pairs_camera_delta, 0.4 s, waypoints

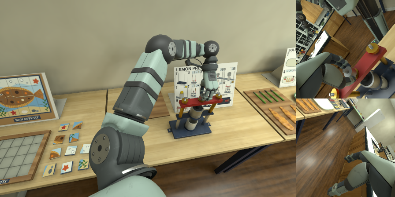R 447 339 186, 0 69 72, 100 0 0, 81, tips 13 -8 103, 20 86 105, 5 88 106, -9 34 55. L 254 -11 594, 0 69 72, -11 -72 69, 22, tips 12 -21 104, 20 -56 105, 6 -56 105, -8 -36 47. Base. Head 65 46. Camera 1552, 0 -69 -72

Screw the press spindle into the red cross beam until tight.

R: position x=+0 y=+0 z=+0 thumb thumb_x=+0 thumb_y=+0 thumb_z=+0 index index_x=+0 index_y=+2 index_z=+0 middle middle_x=+0 middle_y=+0 middle_z=+0 ring ring_x=+0 ring_y=+0 ring_z=+0 | L: position x=+1 y=+0 z=+0 rotation rx=+0.2 ry=-10.1 rz=-10.5 grip=+4 thumb thumb_x=+0 thumb_y=+2 thumb_z=+0 index index_x=+0 index_y=-3 index_z=+0 middle middle_x=+0 middle_y=-3 middle_z=+0 ring ring_x=+0 ring_y=+1 ring_z=+1 | base forward=+0 left=+0 turn_left=+0.0
